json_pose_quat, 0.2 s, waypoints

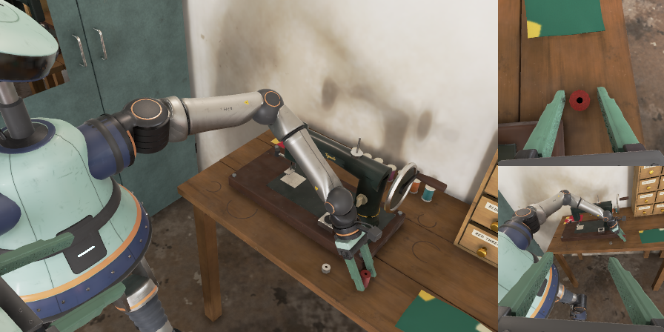R 376 -73 518, -24 87 -43, 94 11 -32, 80. L 499 509 27, 50 1 -87, 0 -100 -1, 46. Camera 728 -173 928, -53 57 -63, 73 68 0
{"right": {"position": [0.376, -0.073, 0.518], "rotation": [0.476, -0.623, -0.571, -0.242], "gripper": 0.080}, "left": {"position": [0.499, 0.509, 0.027], "rotation": [0.003, -0.966, 0.000, -0.257], "gripper": 0.046}}

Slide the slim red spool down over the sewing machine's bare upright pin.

{"right": {"position": [0.376, -0.074, 0.518]}, "left": {"position": [0.501, 0.508, 0.024], "rotation": [0.003, -0.966, -0.001, -0.258]}}
